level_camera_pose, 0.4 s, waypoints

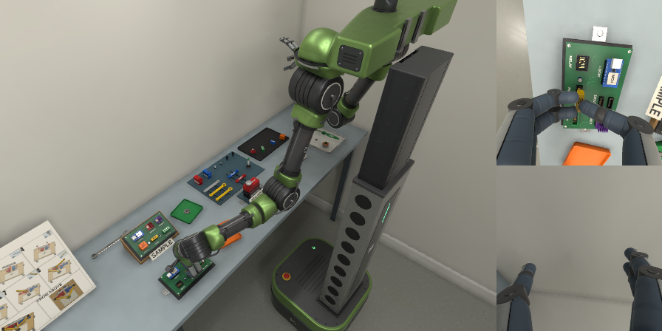R 181 614 1579, -57 21 79, -12 -98 17, 126, tips 0 -75 146, 12 74 147, -12 74 147. L -226 1020 603, -3 100 3, -75 -5 65, 1, tips 0 9 129, 12 -9 131, -12 -9 131. Base. Camera 1077, -1 65 76, 100 1 0
R545653645443521579488402517126t500500500i500500500m500500500 L443755401497600503425495565001t500500500i500500500m500500500 B500500500

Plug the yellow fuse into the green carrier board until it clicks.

L444755401497600503425496566000t500476476i500521486m500521485
